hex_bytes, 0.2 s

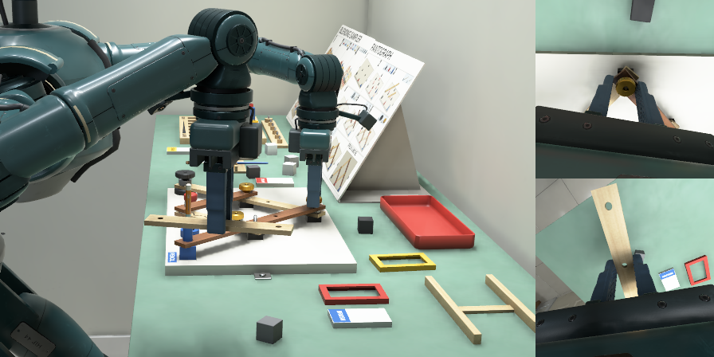R -49 302 990, -1 100 -1, 16 1 99, 24. L 87 401 1451, 0 100 0, -11 0 -99, 32. Base. Camera 442, 1 25 97, 100 -2 0

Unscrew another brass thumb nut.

800800800800800800D4B7FE8027FB7FE7FED4FB4D800800800
